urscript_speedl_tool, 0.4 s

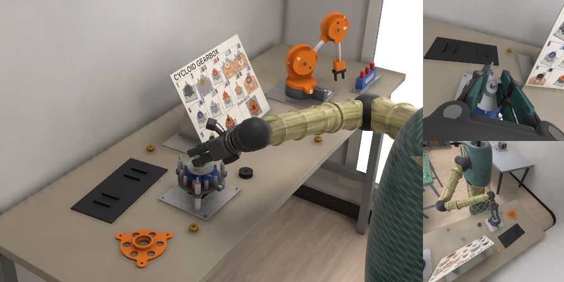R -24 898 1426, -60 60 52, 66 1 75, 24. Base. Camera 1888, 1 51 86, 100 -1 0

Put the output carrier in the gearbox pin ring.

speedl(in_tool([-0.020, 0.000, 0.014, 0.00, 0.00, 0.00]), a=5)
rq_move(255)
set_base([0.000, 0.000, 0.000])
